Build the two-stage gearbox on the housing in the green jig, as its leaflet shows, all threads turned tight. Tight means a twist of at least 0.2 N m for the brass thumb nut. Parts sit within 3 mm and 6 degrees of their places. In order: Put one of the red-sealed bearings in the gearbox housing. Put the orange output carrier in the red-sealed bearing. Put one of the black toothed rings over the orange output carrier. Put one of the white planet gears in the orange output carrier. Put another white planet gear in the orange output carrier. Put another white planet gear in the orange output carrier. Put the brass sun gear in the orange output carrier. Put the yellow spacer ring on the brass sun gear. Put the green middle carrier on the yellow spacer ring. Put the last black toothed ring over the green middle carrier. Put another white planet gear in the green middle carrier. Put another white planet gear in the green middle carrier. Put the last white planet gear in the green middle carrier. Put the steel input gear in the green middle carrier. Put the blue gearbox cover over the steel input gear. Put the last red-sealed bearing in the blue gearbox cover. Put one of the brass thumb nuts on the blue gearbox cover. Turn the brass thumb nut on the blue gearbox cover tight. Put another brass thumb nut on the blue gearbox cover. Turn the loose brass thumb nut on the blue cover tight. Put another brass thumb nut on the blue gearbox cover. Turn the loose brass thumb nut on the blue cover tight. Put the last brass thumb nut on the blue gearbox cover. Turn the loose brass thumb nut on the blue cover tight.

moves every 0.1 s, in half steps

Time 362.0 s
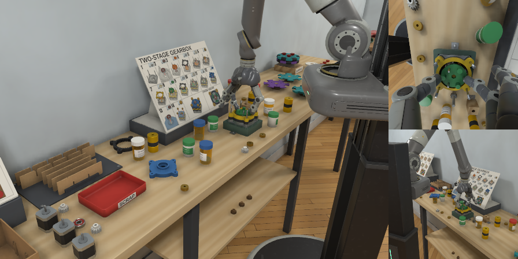C526 R557646588501600499422502563052t500460676i530594676m500536678r470608671e561488546

R500494500
hold
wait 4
R500498500
hold
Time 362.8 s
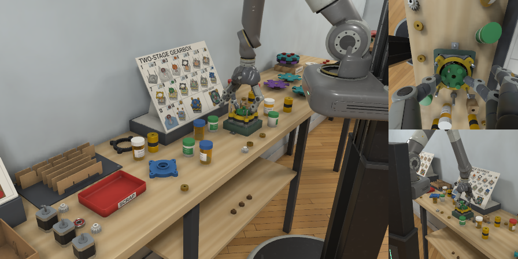C526 R557645588501600499422502563052t500460676i530594676m500536678r470608671e562487545

hold
hold
R500502498500496500500
R500502498501490496500
